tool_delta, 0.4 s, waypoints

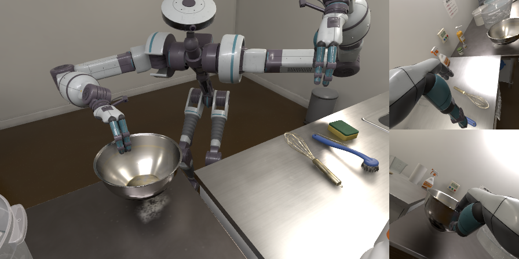R -254 523 679, 31 78 -55, 38 -63 -68, 1, tips 21 45 153, 30 64 154, 6 68 154. L 388 319 787, 0 100 0, 27 0 96, 119, tips 21 14 152, 30 -130 154, 6 -130 154. Camera 616, -2 56 83, 100 4 0

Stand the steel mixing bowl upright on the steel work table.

R496487511499500500499t505526490i499487495m501492496 L500500500
